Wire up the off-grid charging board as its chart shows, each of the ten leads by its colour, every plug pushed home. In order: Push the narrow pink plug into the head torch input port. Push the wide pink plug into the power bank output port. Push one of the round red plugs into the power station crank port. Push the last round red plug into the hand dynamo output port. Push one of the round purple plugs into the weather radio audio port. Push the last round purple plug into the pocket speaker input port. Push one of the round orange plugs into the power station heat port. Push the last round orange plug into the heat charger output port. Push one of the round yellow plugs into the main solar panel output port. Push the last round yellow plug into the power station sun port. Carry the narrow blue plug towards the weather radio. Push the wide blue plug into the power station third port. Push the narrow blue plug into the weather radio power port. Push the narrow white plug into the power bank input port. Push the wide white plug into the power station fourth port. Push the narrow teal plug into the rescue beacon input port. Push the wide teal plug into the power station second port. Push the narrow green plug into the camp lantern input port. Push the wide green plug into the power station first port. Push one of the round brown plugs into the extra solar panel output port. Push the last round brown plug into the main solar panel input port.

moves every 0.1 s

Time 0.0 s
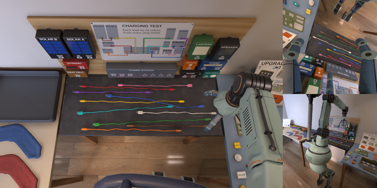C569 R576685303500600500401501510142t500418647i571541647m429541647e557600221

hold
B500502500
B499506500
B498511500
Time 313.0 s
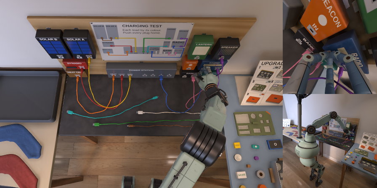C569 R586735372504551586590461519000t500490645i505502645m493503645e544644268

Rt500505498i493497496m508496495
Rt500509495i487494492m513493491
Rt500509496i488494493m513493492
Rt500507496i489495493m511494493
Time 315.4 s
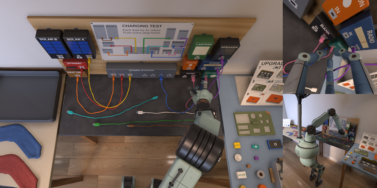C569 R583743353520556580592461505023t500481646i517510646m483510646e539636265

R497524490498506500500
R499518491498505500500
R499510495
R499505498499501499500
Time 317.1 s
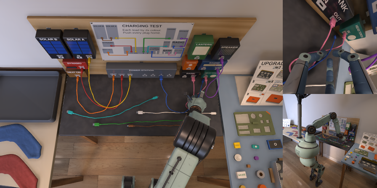C569 R585763347536559572591460487019t500482647i515509646m485509646e540647273

R500507500
R500503500
R500502500
hold
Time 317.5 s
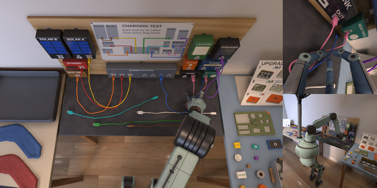C569 R585765347537559572591460487021t500482647i516509646m484509646e540649274

hold
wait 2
R500501500t500506500i496498500m504498500
hold
R500501500t500506500i496497500m504498500
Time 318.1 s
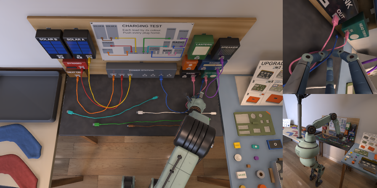C569 R585766347537559572591460487013t500487647i513508647m487508647e540649274

R500501500t500506500i496497500m504498500
Rt500506500i496497500m504498500
Rt500506500i495498500m504497500
Rt500506500i495497500m504497500
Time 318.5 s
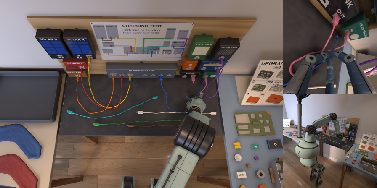C569 R585766347537559572591460487004t500492648i509505647m490506647e541649274

Rt500507499i495497499m505497499
Rt500507498i494496499m506496499
R499499499t500503498i494496499m502497499
R497496496i493496499
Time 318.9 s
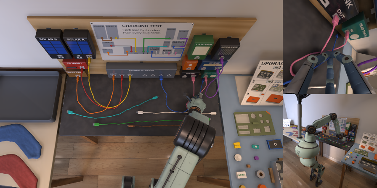C569 R585766347536559572591460487001t500492649i506503648m490506648e540649274

R496491492500498500500t500508497i495497497m506495497
R495488490500497500500t500512495i492496494m511494494
R495488490500497500500t500513494i490495493m513492493
R495487492500496500500i490494493
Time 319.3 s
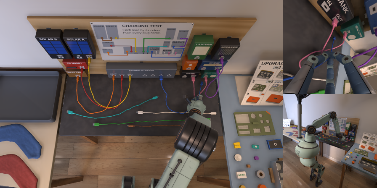C569 R582761343534559573591460490000t500494649i505503648m491507648e540644271

R496485493500496500500
R495483493500495500500
R494480494500493500500
R495478495500492500500
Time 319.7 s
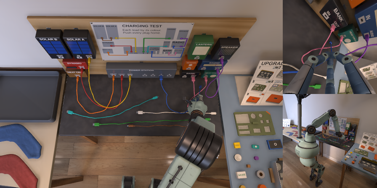C569 R580753340527559576592460499000t500494649i505503647m491507648e539637266

R495479496500492500500
R494480496500493500500
R493479496500493501500
R492479496500493501500
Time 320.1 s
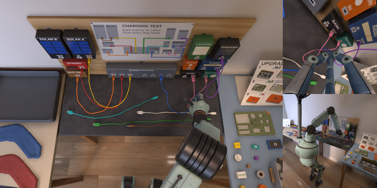C569 R577744338518559579591460508000t500494649i504503647m491507648e538630260

R492480496500493500500
R491481496500494500500
R492483497500495500500
R495489499500497500500
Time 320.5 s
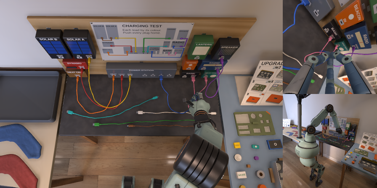C569 R573736337512559580590460516000t500494649i504503647m491507648e536624255

hold
R500500500
hold
hold
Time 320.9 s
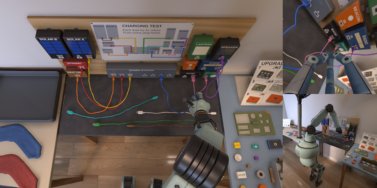C569 R573736337512559580590460516000t500494649i504503647m491507648e535623255

R501491503
R502483506
R503479507500499500500
R502479507
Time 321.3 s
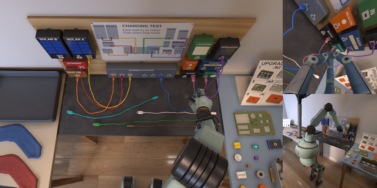C569 R574729339511559580590460517000t500494649i504503647m491507648e533621252

R499480508
R494481509
R486487508500499500500
R479493507500498500500
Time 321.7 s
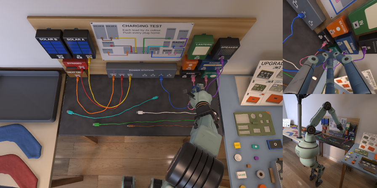C569 R570722343510559580590460518000t500494649i504503647m491507648e530617250

R475497507
R475501506500498500500
R477507505
R480514504
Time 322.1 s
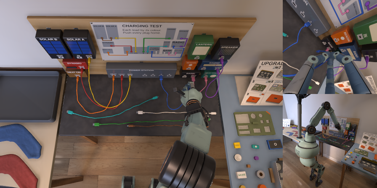C569 R559723345509559580590460520000t500494649i504503647m491507648e525616251

R485520502
R490524501
R493526500
R494526499
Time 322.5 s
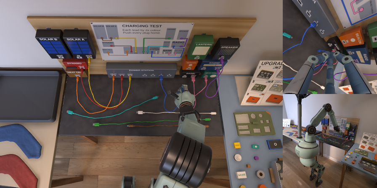C569 R555734346509559580590460519000t500494649i504503647m491507648e526621257

R494525498
R495525497
R496523496
R497521493
